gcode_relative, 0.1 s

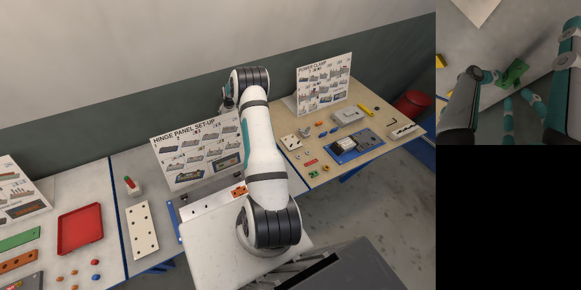R 710 -215 44, 16 -8 -98, 98 -7 17, 49, tips 0 -33 147, 113 -37 129, 20 27 146, -19 26 146, -113 -37 129. Base. Head -23 55. Camera 9 157 918, 52 -23 -82, -40 -92 0

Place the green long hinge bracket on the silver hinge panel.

G91 G1 X0.4 Y0.4 Z-5.6 A-0.1 B-0.1 C0.2 S39.8
M100 (thumb) 0.0 1.7 0.0
M100 (middle) -2.1 -2.6 0.0
M100 (ring) 2.1 -3.1 0.0
